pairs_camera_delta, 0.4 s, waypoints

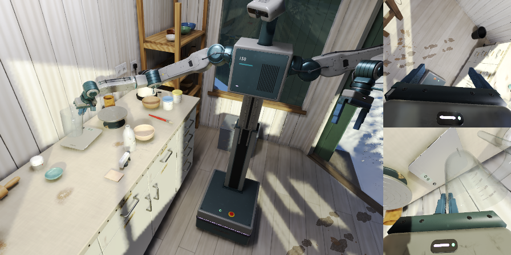R -655 -86 1343, -55 58 60, -63 19 -75, 6. L 596 -15 871, -27 94 20, -92 -20 -33, 110. Camera 919, 5 -82 -57

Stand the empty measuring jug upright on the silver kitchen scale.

R: position x=-14 y=+22 z=+53 rotation rx=+9.4 ry=-5.8 rz=-10.0 grip=-6 | L: position x=+1 y=+0 z=+0 rotation rx=+0.0 ry=+0.0 rz=+0.1
